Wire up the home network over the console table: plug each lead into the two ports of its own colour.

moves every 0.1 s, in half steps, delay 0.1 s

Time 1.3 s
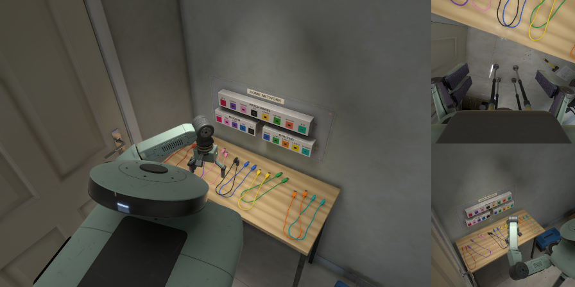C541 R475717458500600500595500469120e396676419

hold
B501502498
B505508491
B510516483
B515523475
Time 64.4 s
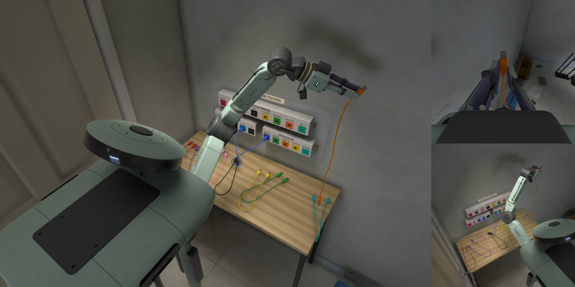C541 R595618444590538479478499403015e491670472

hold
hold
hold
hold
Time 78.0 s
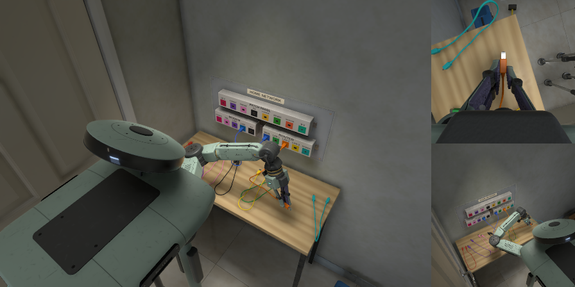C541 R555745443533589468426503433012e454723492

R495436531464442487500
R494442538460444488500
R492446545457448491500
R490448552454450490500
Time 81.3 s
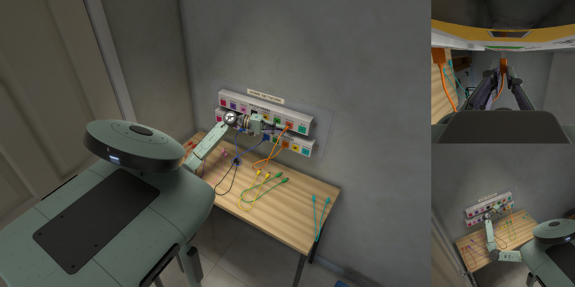C541 R560703511593501463501400502012e442746485

R503500503500498500500
hold
hold
R504502507
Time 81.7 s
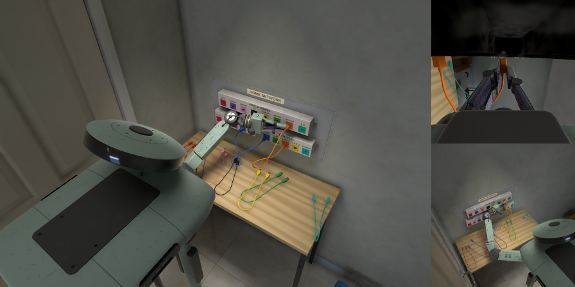C541 R561703511593501463501400502012e442746485

R506502513
R508502515499498501500
R506504516499494501500
R507506520
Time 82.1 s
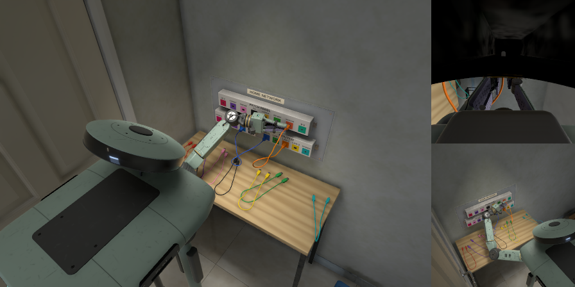C541 R562703513593501463502400502012e443746486

R506506522500494500500
hold
hold
R502504509500496500500
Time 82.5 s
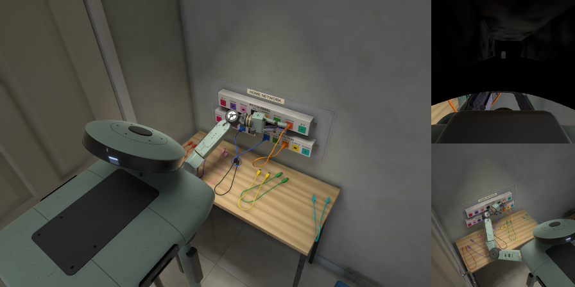C541 R562703513593501463501400501012e444746486

R500502500500500500515
hold
R500500500
hold
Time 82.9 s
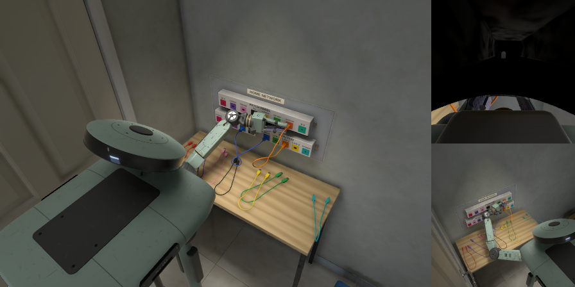C541 R562703513593500463501400502021e444746486

hold
hold
R499500499
R492500500
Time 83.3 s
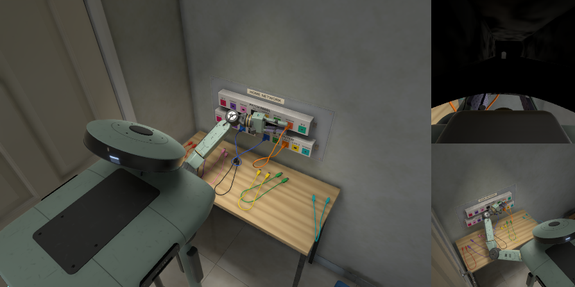C541 R562703513593501463501400501027e444746486

R483500499
R469498495
R456498493501500501500
R453492486502500509500e458488498
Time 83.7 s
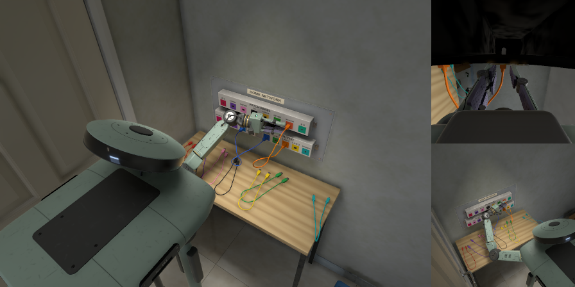C541 R557703513593501463501400501027e439748484

R455482473506502516500e453464505
R465468458513502529500
R477458445518500541473
R499456433522500545500
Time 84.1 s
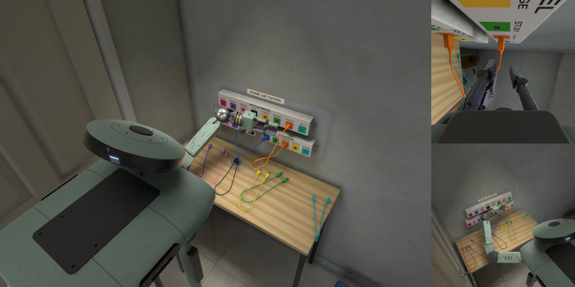C541 R549698506591518464517402495027e429734487

R520460426526502547500
R547472423530504543500
R566486427532506536500e555370510
R574510436535510530500e568390504
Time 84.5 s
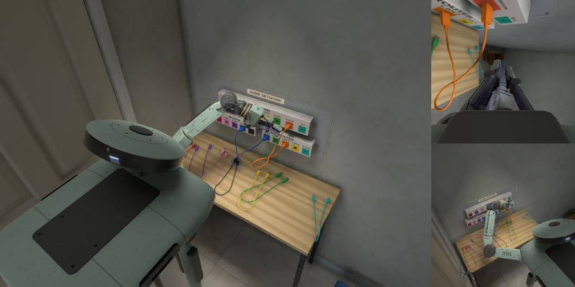C541 R555691490579553470547415475000e435705490

R569534446537512529500e575418500
R552566462537514529500e565446498
R532592476537516529500e547462495
R513610491535516530500
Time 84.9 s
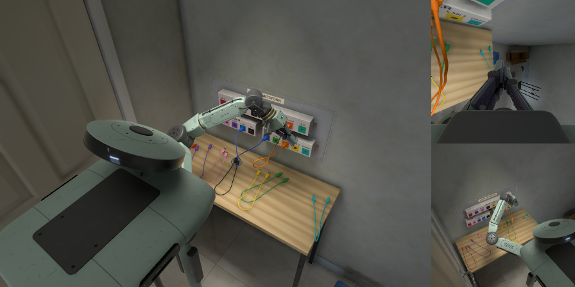C541 R568701480562576481560438450000e449691490

R501614499534514532500
R499612501534514534500e544482495
R500608500533514537500e553478493
R497606500528516534500e551488494
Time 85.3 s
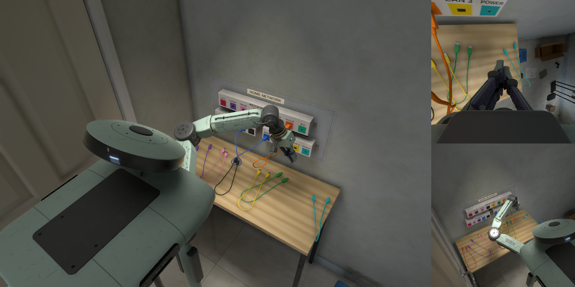C541 R569723479543590494565465432000e455689489

R497608500521516527500e545504497
R497606508516516521500e535518500
R496604517513516518500
R493590534509512513500
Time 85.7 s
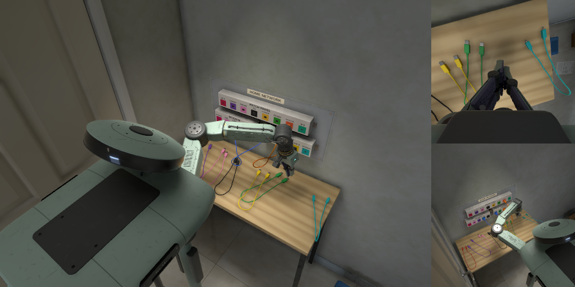C541 R568749480521597508559493420000e467692489

R487572549505508509500
R487550557504504504500
R487534555e488516505
R491520541e489504502
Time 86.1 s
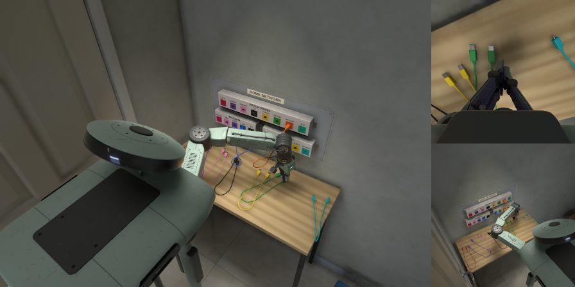C541 R566763491516598511555500417000e466698491

R494512527500500500527e493502501
R496506514e496504501
R498502504
hold
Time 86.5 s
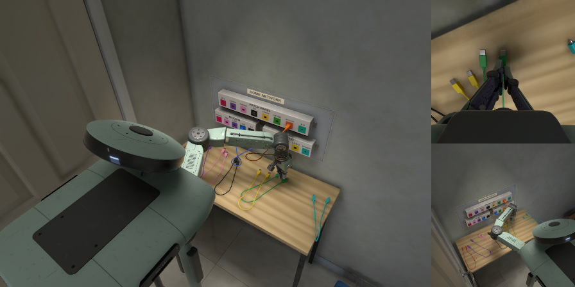C541 R565766496516598510555500417008e465698491

hold
hold
hold
hold
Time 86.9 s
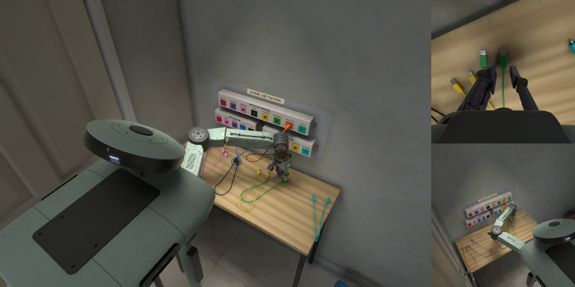C541 R565766496516598511555500417027e465698491

R500510500500500497500
R503522500502502496500
R503530500
R501532499
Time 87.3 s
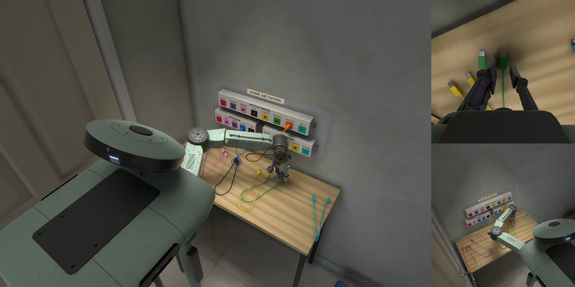C541 R565769496517598511554500416027e465701491

R500526500501500499500
R500518500
R499510501
hold
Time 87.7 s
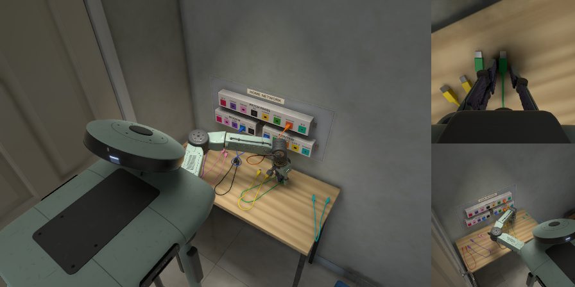C541 R565774496518598512554500416027e464703491

R500500500
R501500499500500500473
hold
hold
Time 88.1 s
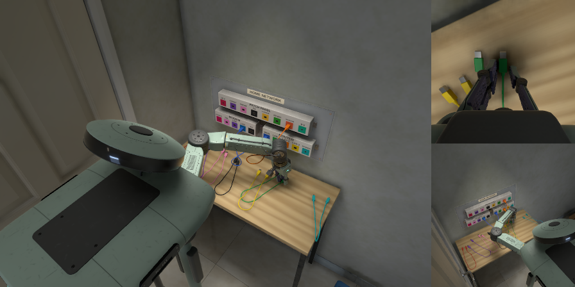C541 R565774496518598512554500416023e464703491

hold
hold
hold
hold
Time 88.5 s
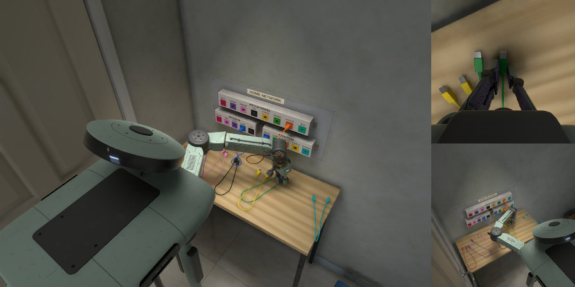C541 R565774496518598512554500416015e465703491

hold
hold
hold
R500490500
R500480500
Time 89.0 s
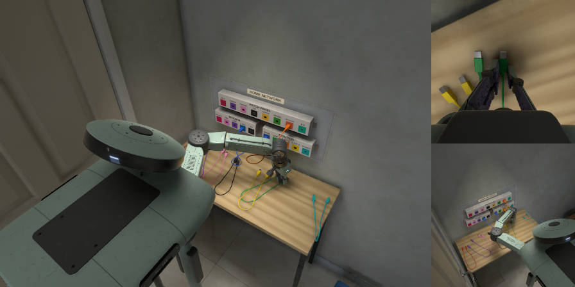C541 R565774496518598512554500416015e464703491

R499466496e500478497
R501456489e502470496
R507448472e506470495
R511446455e510470493
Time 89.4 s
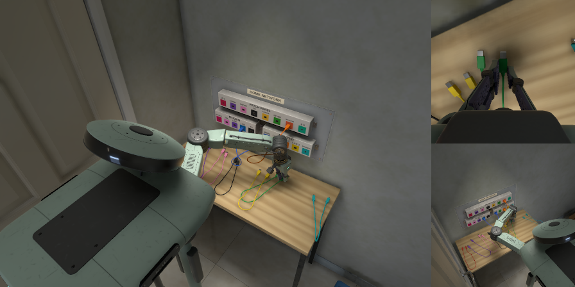C541 R565766494518598512555500416015e465698491

R512444441500504500500e512468492
R512438435499510499500e509468492
R507422442499518496500e498464491
R501406456499526493500e486468494
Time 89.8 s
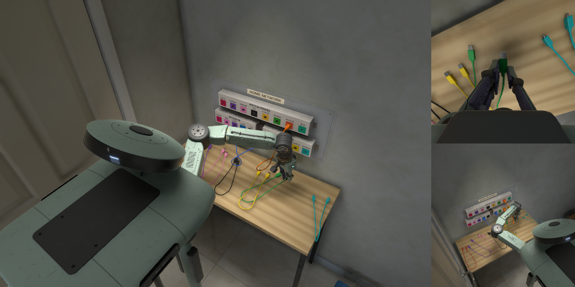C541 R568753481520597511550500413015e466690489

R495388470499534490500e473470494
R493378480501540489500e471470494
R494376484502540487500e473474494
R494372484504540486500e478474493
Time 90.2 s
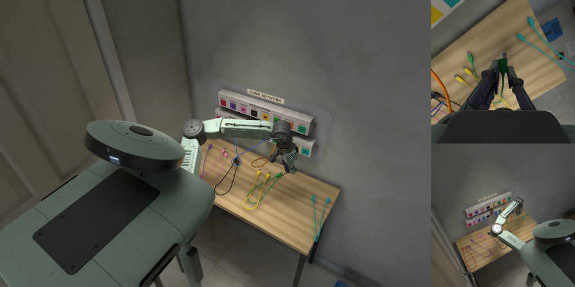C541 R567728475530595505526497403015e460684488

R494374481504536483500e485476492
R500374482504532480500e488478492
R508372479504524475500e490480492
R518374475503516468500e493482493
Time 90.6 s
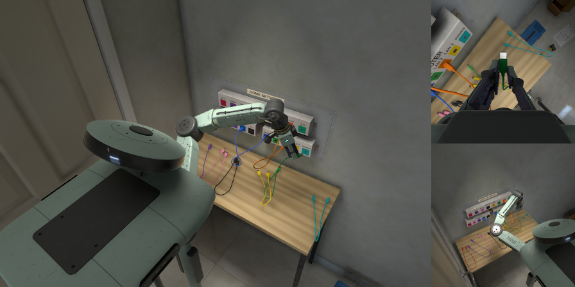C541 R566700471543590499500499400015e458679486

R524376473501508462500e492486494
R530376473498502459500e495486494
R527374476498500459500e514502501
R522376480498500462500e524508503
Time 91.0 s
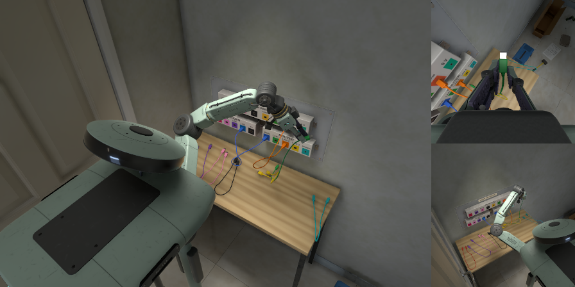C541 R571673465566575497495500400015e458676485

R518374490498500464500e516494497
R510374493498500467500e509478489
R506372497499498469500e516480488
R503374500497498470500e532488490
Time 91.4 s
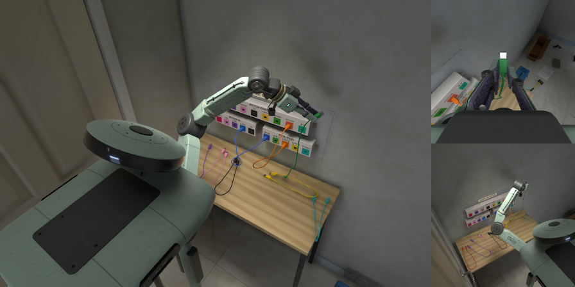C541 R574645463582556496495500400015e462673483

R503386500499500474500
R501402501498500477500
R501430501498498483500e520490493
R503458500501498489500e524502497
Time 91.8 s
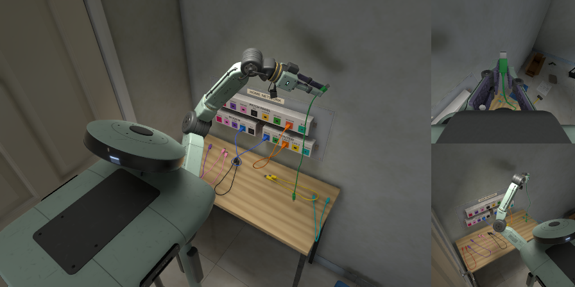C541 R574622463591541495495500400015e467669480

R504482502500500494500e518506500
Re508504500
hold
hold
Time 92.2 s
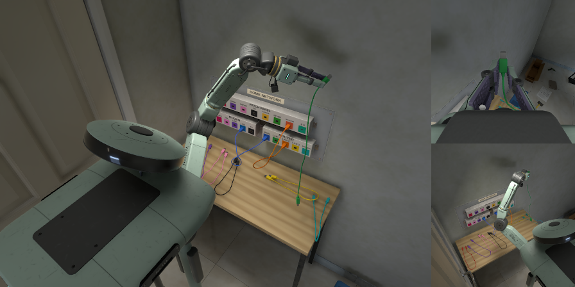C541 R575618463593537495495500400015e470670480

hold
R500500500
hold
hold
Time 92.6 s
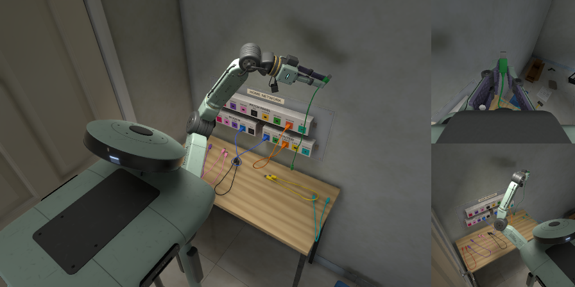C541 R575618463593538495495500400015e470670480

hold
hold
hold
hold
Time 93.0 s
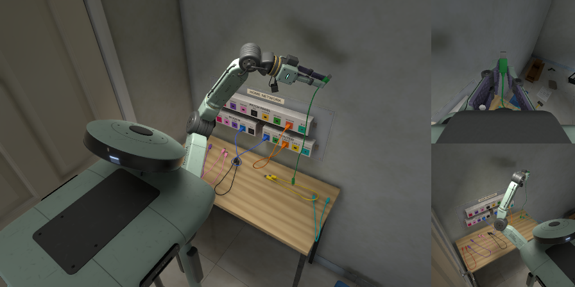C541 R575618463593538495495500400015e470670480

hold
hold
hold
hold
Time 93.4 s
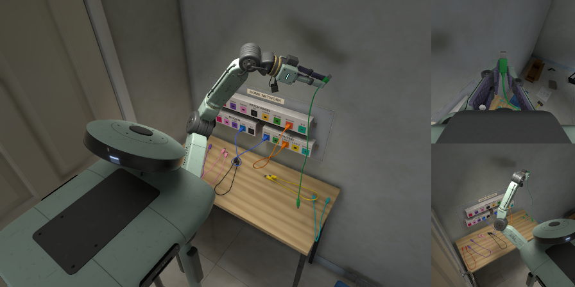C541 R575618463593538495495500400015e470670480

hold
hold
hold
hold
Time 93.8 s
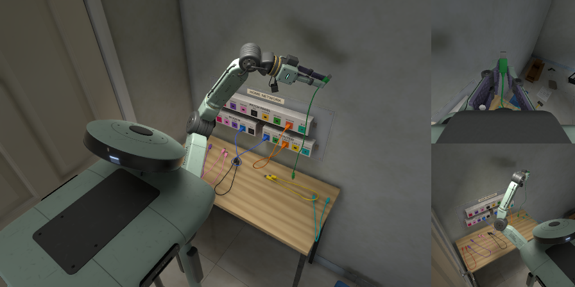C541 R575618463593538495495500400015e470670480

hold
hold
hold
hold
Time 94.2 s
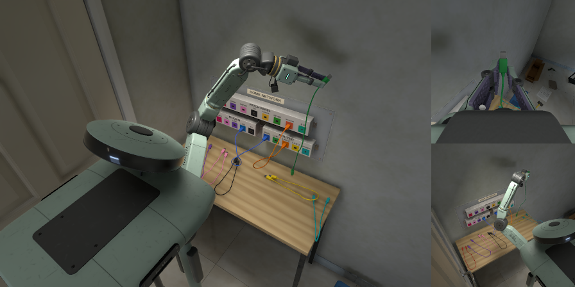C541 R575618463593538495495500400015e470670480

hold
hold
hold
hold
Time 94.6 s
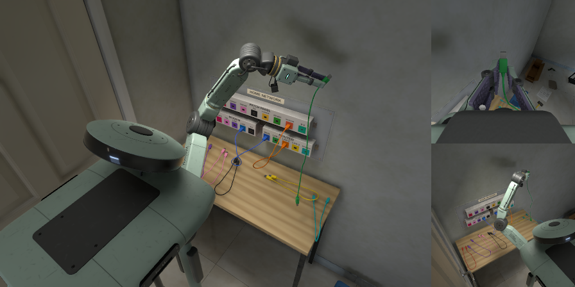C541 R575618463593538495495500400015e470670480

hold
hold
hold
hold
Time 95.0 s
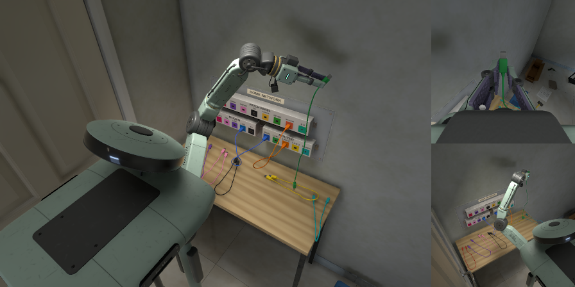C541 R575618463593538495495500400015e470670480

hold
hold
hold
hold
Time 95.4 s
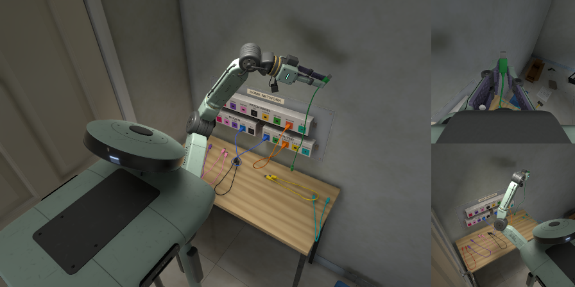C541 R575618463593538495495500400015e470670480

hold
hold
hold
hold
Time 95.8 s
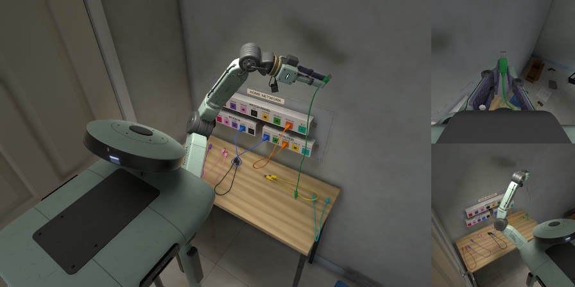C541 R575618463593538495495500400015e470670480

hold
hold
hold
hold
